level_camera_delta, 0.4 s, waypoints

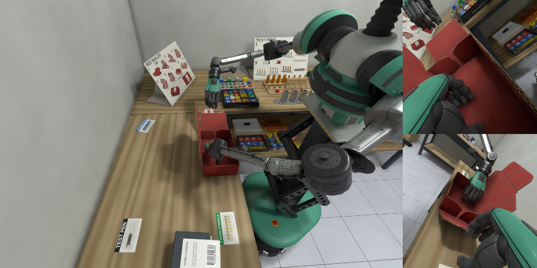R 70 599 861, -2 98 -20, -11 -21 -97, 39, tips 15 20 124, 21 74 125, 4 74 125, -12 75 122, -28 77 109. L 65 695 556, 0 100 3, 6 3 -100, 44, tips 16 -17 124, 21 -76 126, 4 -76 125, -13 -77 122, -28 -78 110. Base. Camera 713, -1 69 72, 100 1 0

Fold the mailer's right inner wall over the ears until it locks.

R500508500500500500501t500499500i500500500m500500500r500500500l500500500 L502510498500500500499t499499500i500500500m501500500r500500500l500500500 B500500500
